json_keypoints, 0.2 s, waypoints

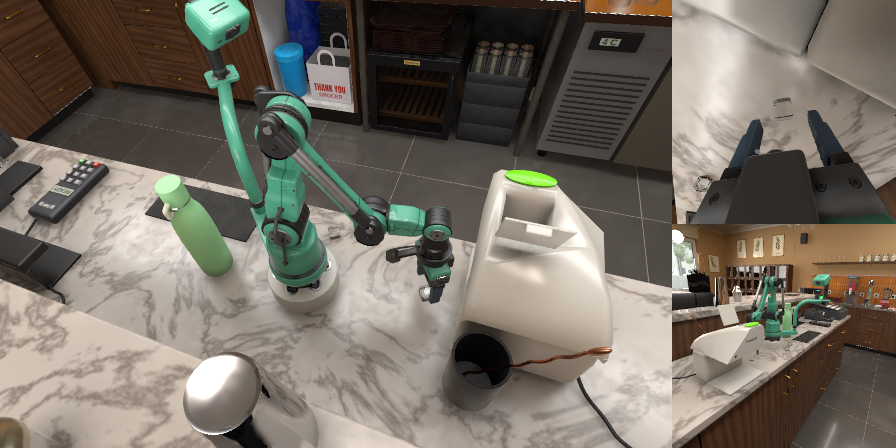R 202 -143 53, 0 0 -100, -20 -98 0, 52. Camera -41 -430 700, 18 60 -78, 91 -40 -10
{"arm": {"points": [202.2, -142.9, 173.1, 209.5, -107.8, 53.1, 195.1, -178.4, 53.2]}}

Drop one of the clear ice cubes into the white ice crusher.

{"arm": {"points": [203.1, -142.5, 155.1, 210.1, -107.3, 35.1, 196.3, -178.0, 35.2]}}
